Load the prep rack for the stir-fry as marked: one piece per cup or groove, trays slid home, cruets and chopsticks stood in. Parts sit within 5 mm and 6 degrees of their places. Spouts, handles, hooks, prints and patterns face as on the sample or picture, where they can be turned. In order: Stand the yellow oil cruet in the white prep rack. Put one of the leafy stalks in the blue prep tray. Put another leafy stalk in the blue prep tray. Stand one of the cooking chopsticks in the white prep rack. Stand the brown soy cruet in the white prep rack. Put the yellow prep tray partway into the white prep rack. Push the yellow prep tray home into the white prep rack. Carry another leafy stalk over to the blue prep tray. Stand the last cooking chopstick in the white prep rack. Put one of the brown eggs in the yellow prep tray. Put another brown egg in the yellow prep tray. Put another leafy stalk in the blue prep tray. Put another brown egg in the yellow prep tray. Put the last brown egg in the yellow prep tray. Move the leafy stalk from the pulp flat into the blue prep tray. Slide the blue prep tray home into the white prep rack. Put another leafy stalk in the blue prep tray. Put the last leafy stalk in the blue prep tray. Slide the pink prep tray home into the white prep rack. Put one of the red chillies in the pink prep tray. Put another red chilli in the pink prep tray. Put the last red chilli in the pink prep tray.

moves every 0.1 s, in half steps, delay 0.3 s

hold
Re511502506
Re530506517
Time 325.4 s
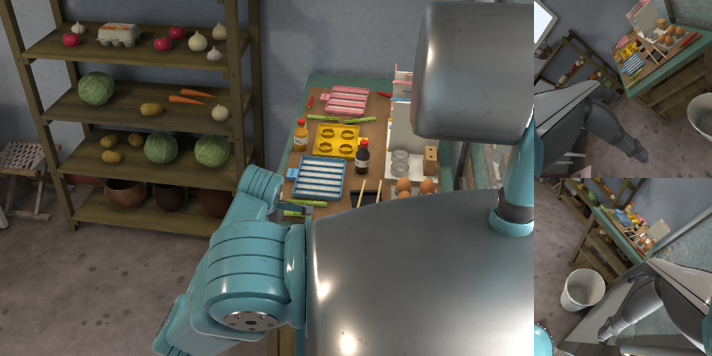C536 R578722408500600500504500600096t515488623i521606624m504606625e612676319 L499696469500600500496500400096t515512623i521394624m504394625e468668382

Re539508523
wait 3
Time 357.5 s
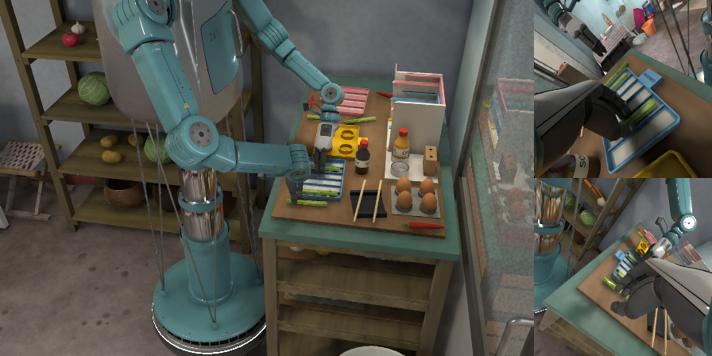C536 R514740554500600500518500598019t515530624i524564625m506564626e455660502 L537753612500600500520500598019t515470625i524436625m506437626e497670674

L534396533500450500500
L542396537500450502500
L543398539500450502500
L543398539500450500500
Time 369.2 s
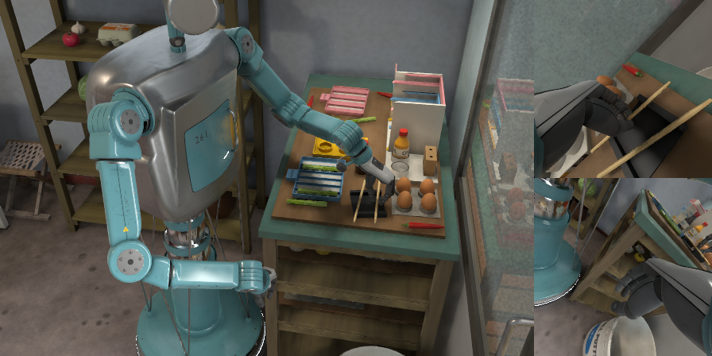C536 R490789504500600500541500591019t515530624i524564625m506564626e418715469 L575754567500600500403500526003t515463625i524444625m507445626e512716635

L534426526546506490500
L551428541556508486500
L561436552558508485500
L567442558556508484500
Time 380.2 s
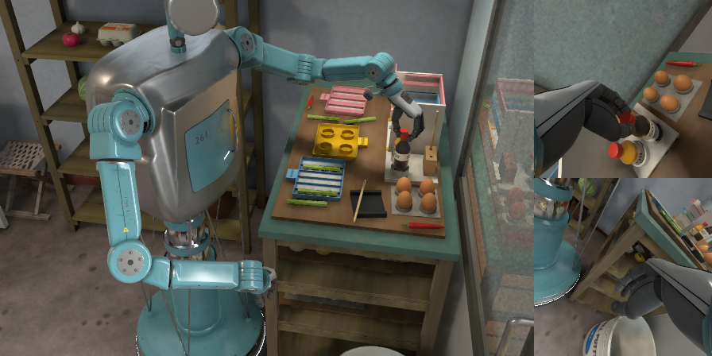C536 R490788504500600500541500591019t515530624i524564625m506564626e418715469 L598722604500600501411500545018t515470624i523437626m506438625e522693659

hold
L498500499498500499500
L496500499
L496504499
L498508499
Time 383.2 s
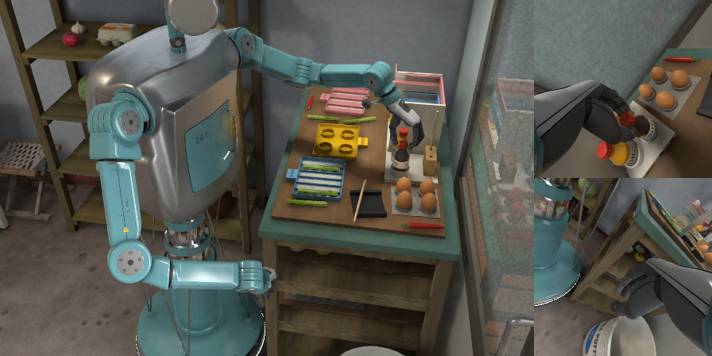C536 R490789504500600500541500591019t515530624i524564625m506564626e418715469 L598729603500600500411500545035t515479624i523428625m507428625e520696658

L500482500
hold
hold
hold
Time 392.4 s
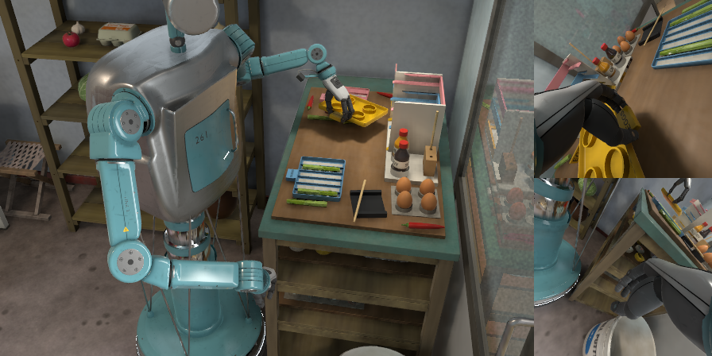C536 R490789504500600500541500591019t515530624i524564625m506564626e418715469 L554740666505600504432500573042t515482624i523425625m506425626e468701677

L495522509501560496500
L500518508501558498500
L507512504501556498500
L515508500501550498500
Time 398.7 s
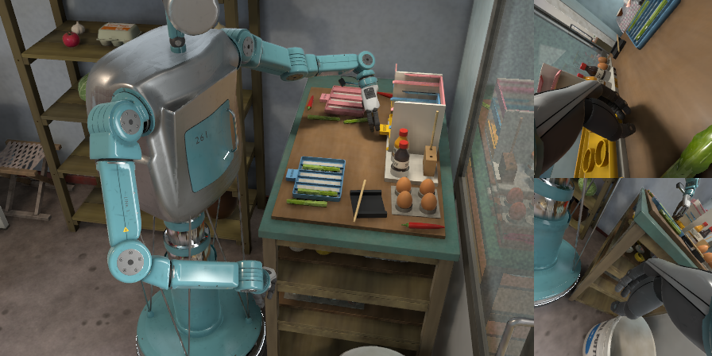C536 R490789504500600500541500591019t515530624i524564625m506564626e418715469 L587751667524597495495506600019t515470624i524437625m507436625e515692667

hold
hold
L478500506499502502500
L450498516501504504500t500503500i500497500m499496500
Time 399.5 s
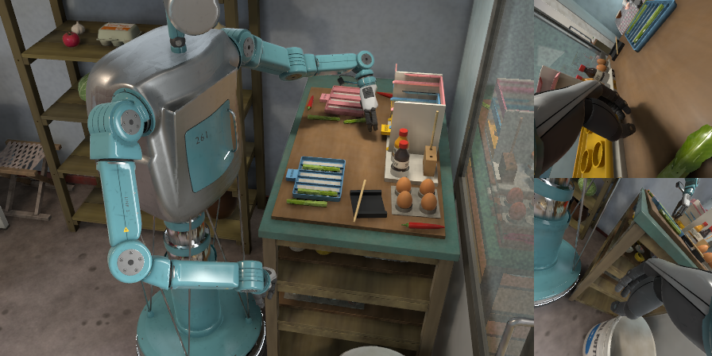C536 R491789504500600500541500591019t515530624i524564625m506564626e418715469 L583751668522597495497506600020t515471624i524436625m506436625e512692669

L409472569504516516500
L411476567505516514500
L427492555505514514500
L446514539505512514500
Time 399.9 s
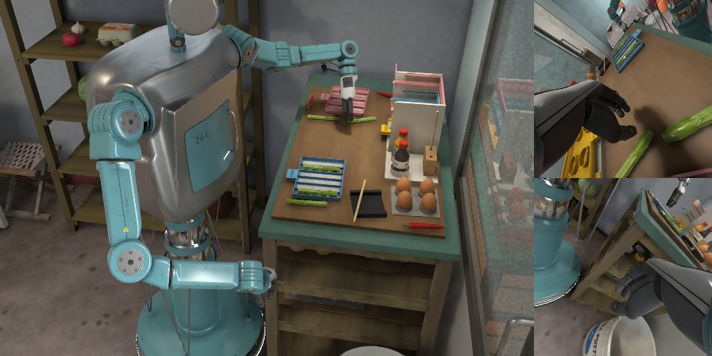C536 R490789504500600500541500591019t515530624i524564625m506564626e418715469 L563746681512599496507503600028t515474624i524432625m507432625e500689678

L471534523504510509500
L489542509503506505500
L499526502
L500508500
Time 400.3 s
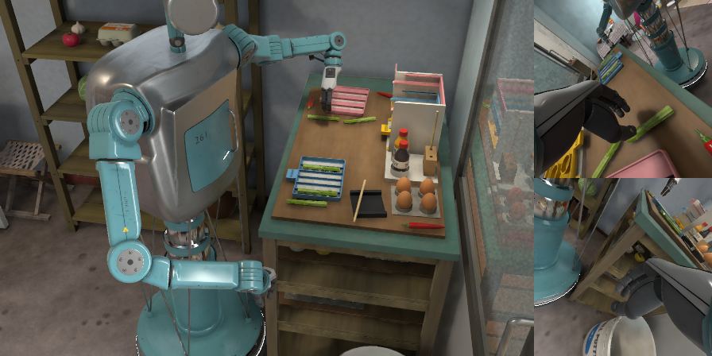C536 R490789504500600500541500591019t515530624i524564625m506564626e418715469 L547745693503600498517501598028t515474624i524432625m507432625e495686682

L500502500502500501500
hold
L500500500
hold
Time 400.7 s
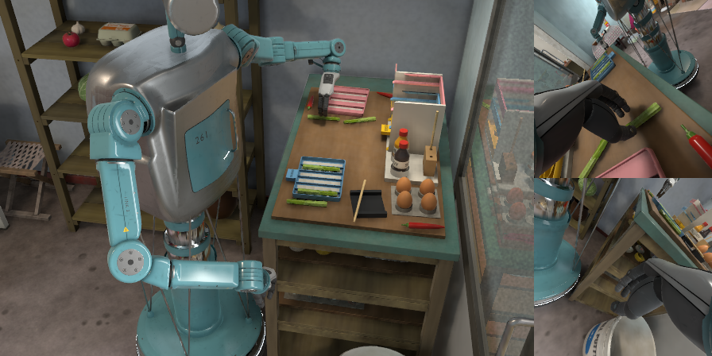C536 R490789504500600500541500591019t515530624i524564625m506564626e418715469 L545750694501600499520501598028t515474624i524432625m507432625e498686681

L500502500
L498514499
L498526499499502502500
L500528500
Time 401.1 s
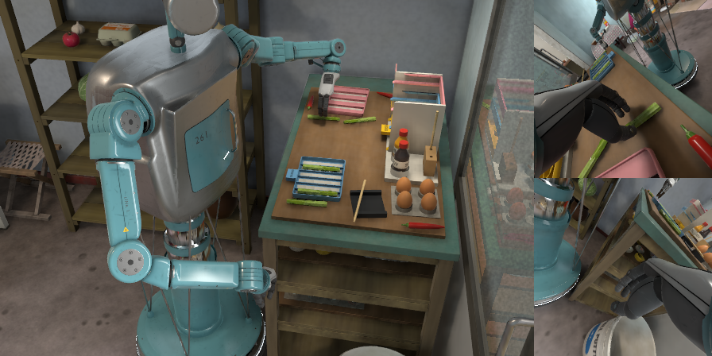C536 R490789504500600500541500591019t515530624i524564625m506564626e418715469 L545750694500600500520500598028t515474624i524432625m507432625e497686681

L502524501t500497500i500502500m500503500
L500514500t500495500i500504500m500505500
Lt500495500i500504500m500505500
L499502502t500495500i500505500m500505500
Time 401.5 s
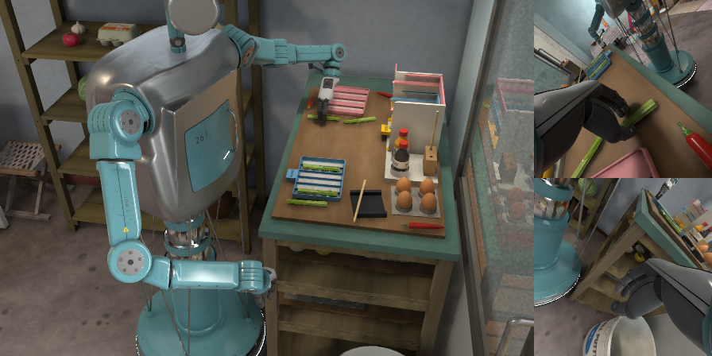C536 R490789504500600500541500591019t515530624i524564625m506564626e418715469 L545755694499600500521501598028t515474624i524432625m507432625e500688679

Lt500496500i500505500m500505500
L500500500t500496500i500505500m500503500
Lt500499500i499500500m500501500
Lt500495498i499501499m500502498
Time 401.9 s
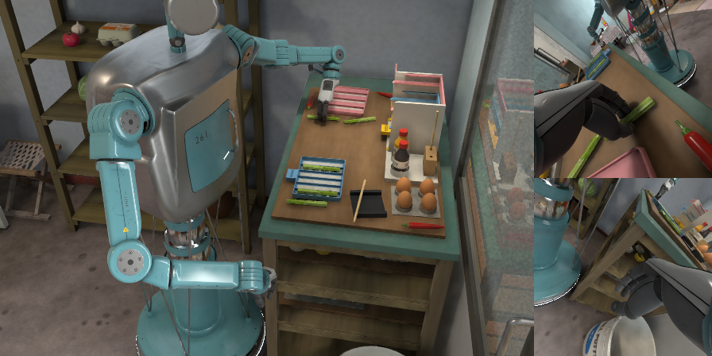C536 R490789504500600500541500591019t515530624i524564625m506564626e418715469 L545757694499600500521500598017t515469624i524437625m507437626e501688678

Lt501491497i499502499m500504498
L500496500i500503499
L499478496i500504499
L499458487e466488520
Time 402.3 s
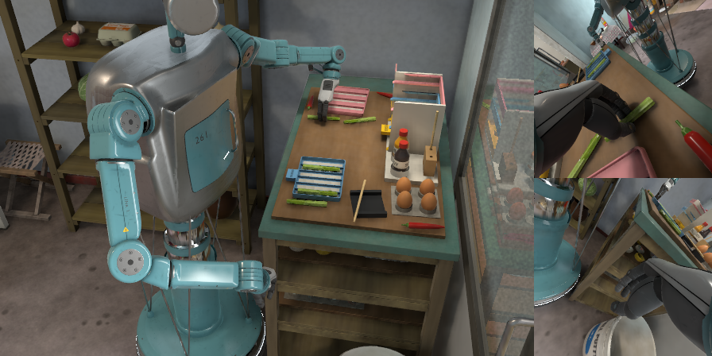C536 R490789504500600500541500591019t515530624i524564625m506564626e418715469 L545757694499600500521500598015t515468624i523438625m507438625e501688678

L495454457
L491460425e431504519
L487474401e434508513
L485488388498498499500e446518502
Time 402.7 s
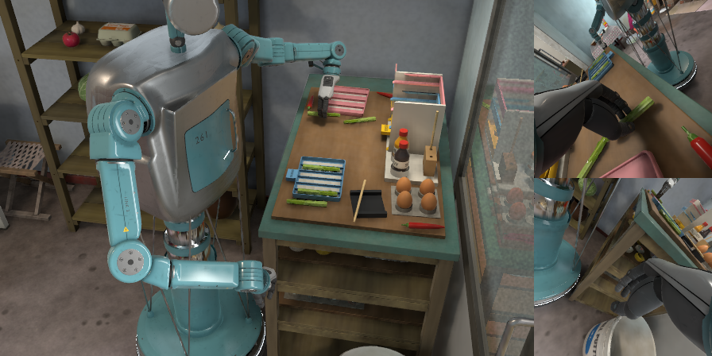C536 R490788504500600500541500591019t515530624i524564625m506564626e418715469 L545751692499600500521500598014t515467624i524438625m507439625e497687681

L486496384e458526493
L488498385e472526490
L486498382
L486498382
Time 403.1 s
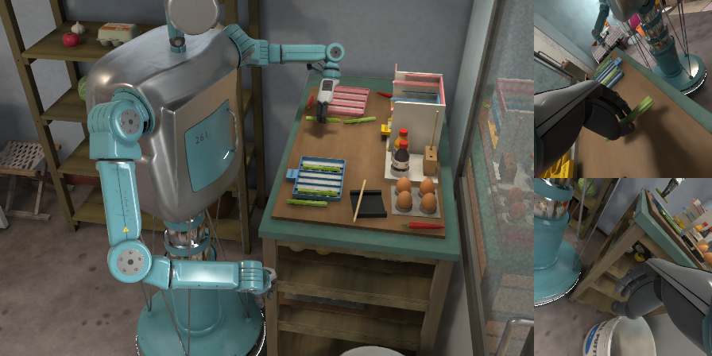C536 R490788503500600500541500591019t515530624i524564625m506564626e418715469 L542746670500600501520499598014t515467624i524438625m507439625e484689683

L488498383
L488498385
L488498383
L488498383
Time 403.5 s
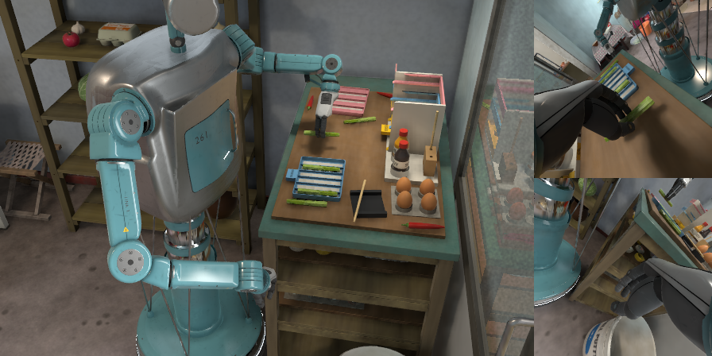C536 R490789504500600500541500591019t515530624i524564625m506564626e418715469 L539745645500600501520499598014t515467624i524438625m507439625e479694681

L490498383
L488498383
L488500383
L489504387
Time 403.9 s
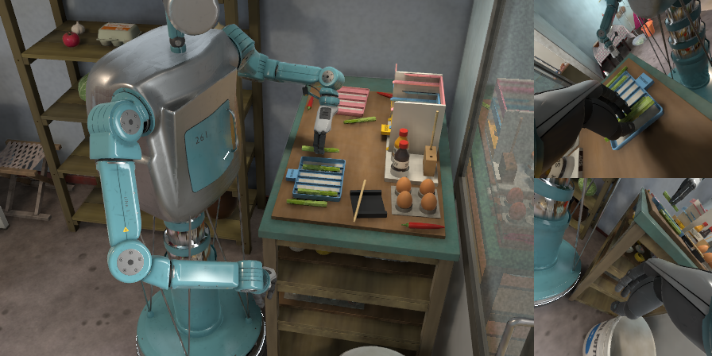C536 R490789504500600500541500591019t515530624i524564625m506564626e418715469 L536745620500600501520500598014t515467624i524438625m507439625e483698678

L491520402
L494536424
L497542456t500494498
L500538484
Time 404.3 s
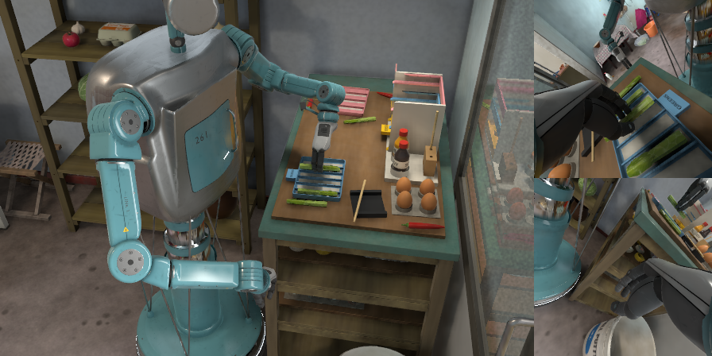C536 R490789504500600500541500591019t515530624i524564625m506564626e418715469 L533745596500600500520500598014t515467624i524438625m507439625e492703671

L501522496
hold
hold
hold
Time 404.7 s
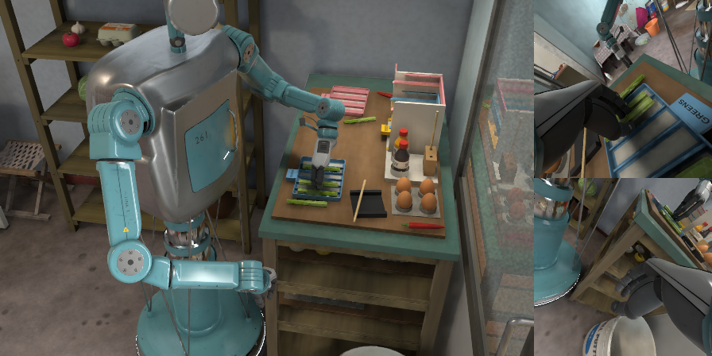C536 R490788504500600500541500591019t515530624i524564625m506564626e418715469 L533754588500600500520500598014t515467624i524438625m507439625e494709664

Lt500497499i500502499m500502499
Lt500499500i500500501m500501500
Lt500501500i500499500m500499500
Lt500501500i500498500m500498500
L500490500501496498500e494502498
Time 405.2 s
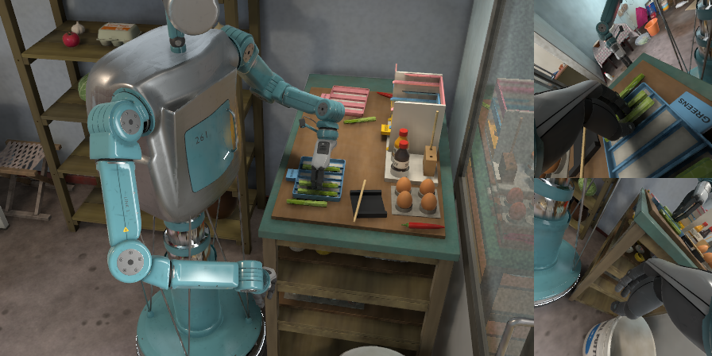C536 R490789504500600500541500591019t515530624i524564625m506564626e418715469 L533754588500600500520500598014t515468624i524439625m507439625e494709664

L502470501501488498500e493500502
L507450496500474500500
L517440490500454500500
L527438485500442500500
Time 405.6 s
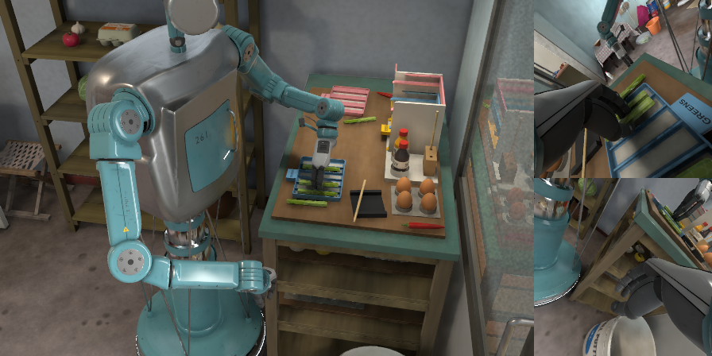C536 R490789504500600500541500591019t515530624i524564625m506564626e418715469 L533752588501600500518500598018t515470624i524437625m507437625e494710664

L537444479500440500500
L547456473498438499500e514528456
L554470469498438499500e516534442
L557484466500438500500
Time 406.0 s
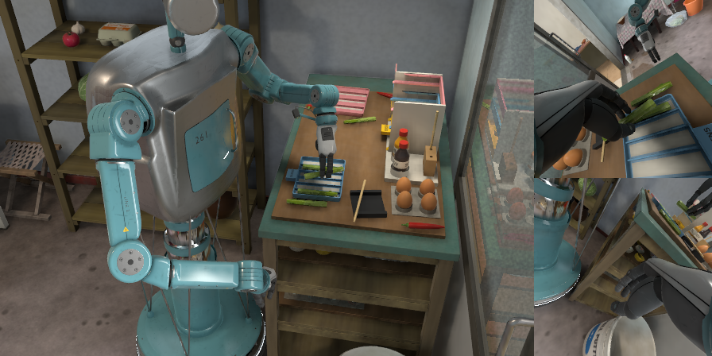C536 R490788504500600500541500591019t515530624i524564625m506564626e418715469 L537739586501600500483500599018t515470624i524436625m507437625e493710664

L561498465500438500500
L559512464500438500500
L556526468500438500500
L547538473500440500500
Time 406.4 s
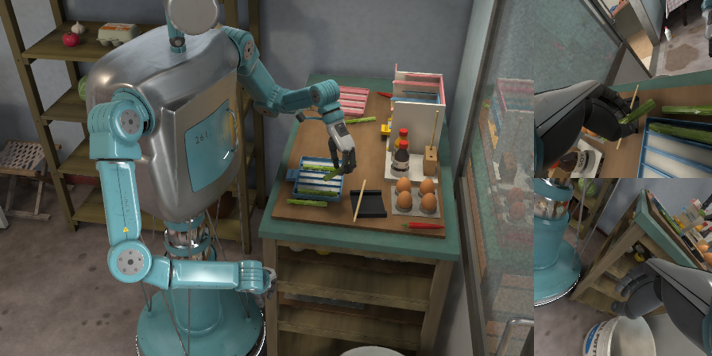C536 R490788504500600500541500591019t515530624i524564625m506564626e418715469 L549734579500600500440500580018t515470624i524436625m507437625e497716652

L537550479501442498500
L523554485501452498500
L510548494501468498500
L502534501500484500500
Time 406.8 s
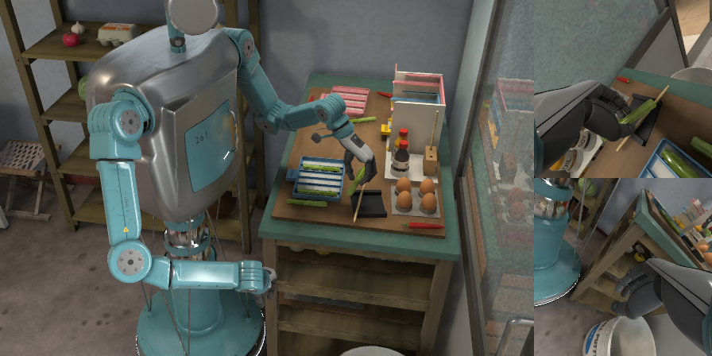C536 R490789504500600500541500591019t515530624i524564625m506564626e418715469 L560740572500600500411500545018t515470624i524436625m507437625e499722636

L500516500
hold
L498502499
hold
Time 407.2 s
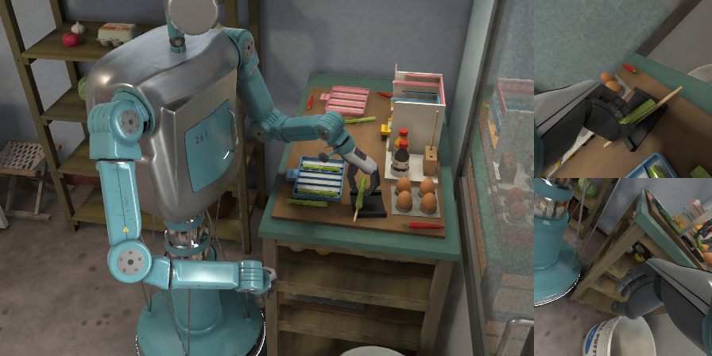C536 R490788504500600500541500591019t515530624i524564625m506564626e418715469 L563749571500600500403500526018t515470624i524436625m507437625e494726629

hold
hold
L500510500500502500500
L500522500500504500500
L500528500
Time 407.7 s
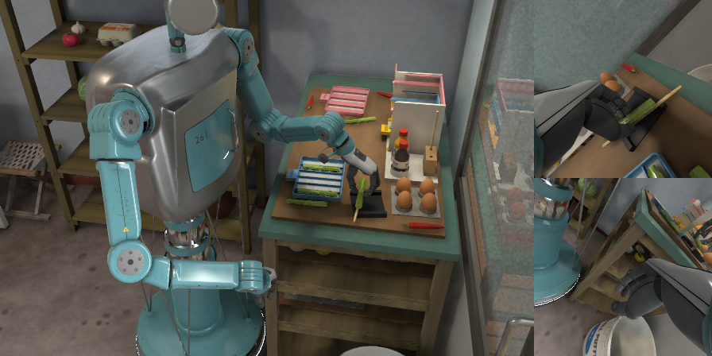C536 R490789504500600500541500591019t515530624i524564625m506564626e418715469 L563749571500600500403500526018t515470624i524436625m507437625e494726629

L500528500
L500524500m500499500
L500518500
L500510500t500501500
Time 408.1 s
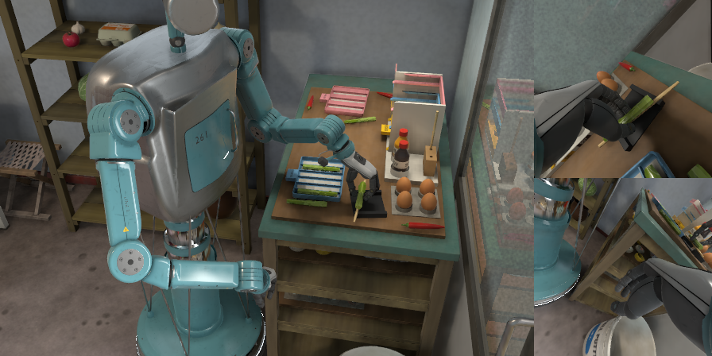C536 R490789504500600500541500591019t515530624i524564625m506564626e418715469 L563753571500600500404500528018t515470624i524436625m507437625e493726630

Li500499500
Lm499499500
hold
Lt500501501
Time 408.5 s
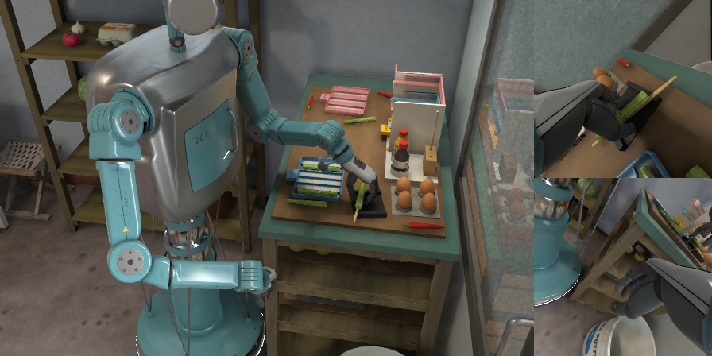C536 R490789504500600500541500591019t515530624i524564625m506564626e418715469 L563756571500600500404500528019t515470624i524436625m507436625e491726630

L499506502
L499504502
L499496504502502501500t500502501
L499488504
L499486502
Lt500496499i500502500m500502500
Lt500493499i500504500m500504500
L501500498m500505500
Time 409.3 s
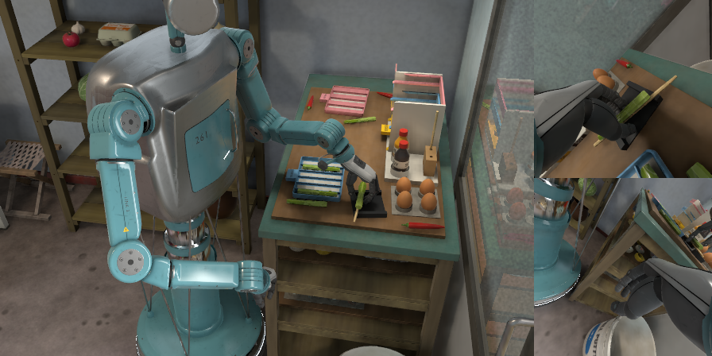C536 R491789504500600500541500591019t515530624i524564625m506564626e418715469 L563755571500600501404500529021t515471625i524436625m506435625e492726630

Li500504500m500505500
Lt500497500i500504500m500505500
Lt500497500i500504500m500505500
Lt500501500i499500500m500505500
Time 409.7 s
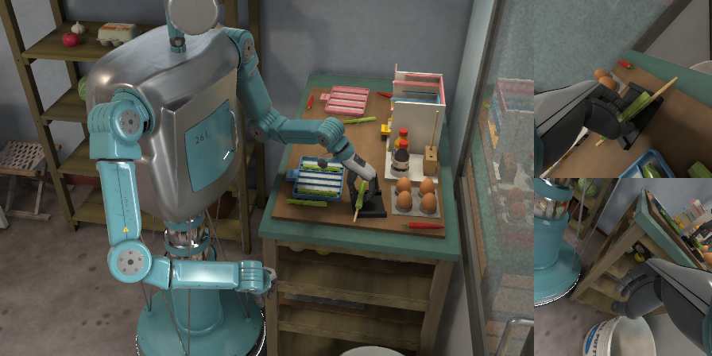C536 R490788504500600500541500591019t515530624i524564625m506564626e418715469 L563754571500600501404500529012t515466624i524439625m506439625e492726630

Lt500499500i499501500m500501500
Lt501495498i499503499m500501499
Lt501492498
Lt501492498i500504499m500502499
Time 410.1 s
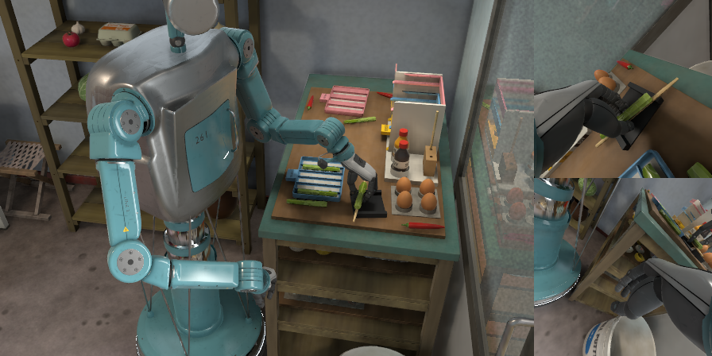C536 R490789504500600500541500591019t515530624i524564625m506564626e418715469 L563754571500600501404500529008t515465625i524441626m506443626e492726630

Lm500503499
L500486500502500499500t501495499
L500462500509502498500
L515440504524504494500
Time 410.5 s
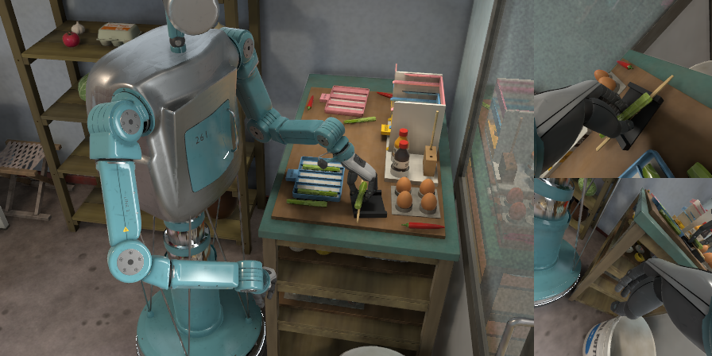C536 R490789504500600500541500591019t515530624i524564625m506564626e418715469 L563754571500600501404500529005t515463624i524442625m506443625e492726630

L538426512542504489500
L558426522552506485500
L574432533556508486500
L581438538556508484500
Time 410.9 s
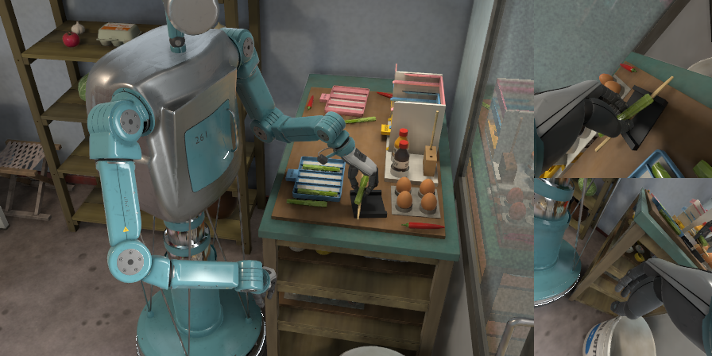C536 R490788504500600500541500591019t515530624i524564625m506564626e418715469 L564747572503600509405500530005t515463624i524442625m506444625e497725628

L583440539554508484500
L583442539554508484500
L585442540553508481500
L585444540553510481500
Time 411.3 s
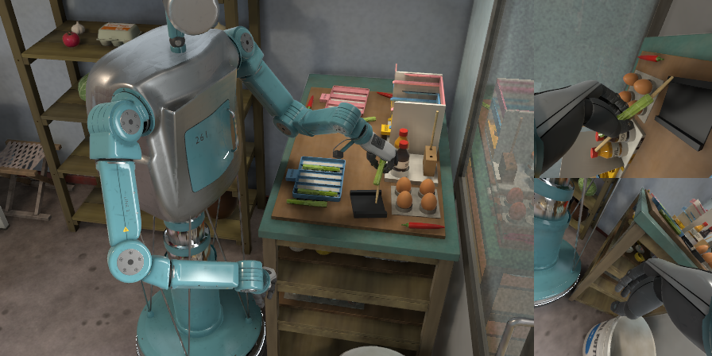C536 R490789504500600500541500591019t515530624i524564625m506564626e418715469 L579731580515587547406497534005t515463624i524442625m506444625e515716623

L582444541553510481500
L582446541553510479500
L580450540553512479500
L569472535551512479500
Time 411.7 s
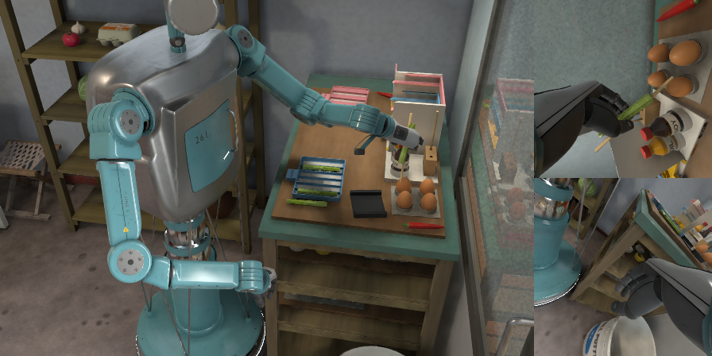C536 R490789504500600500541500591019t515530624i524564625m506564626e418715469 L598718590528559576408495538005t515463624i524442625m506444625e527705622

L551504526547510480500
L529526516535508485500
L511536507519506491500
L502530501
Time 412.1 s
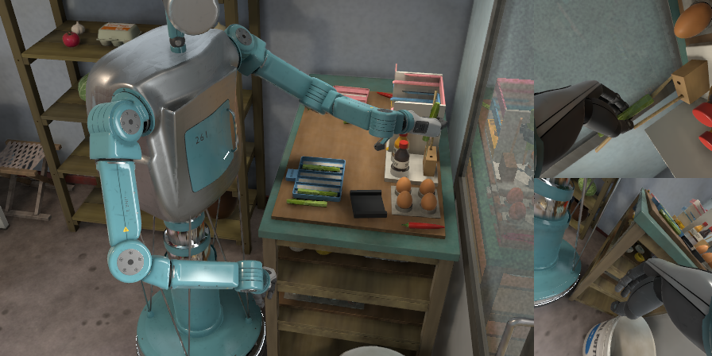C536 R490788504500600500541500591019t515530624i524564625m506564626e418715469 L616706599541519589410492543005t515463624i524442625m506444625e533698624

hold
L500504500500502500500
hold
L500500500
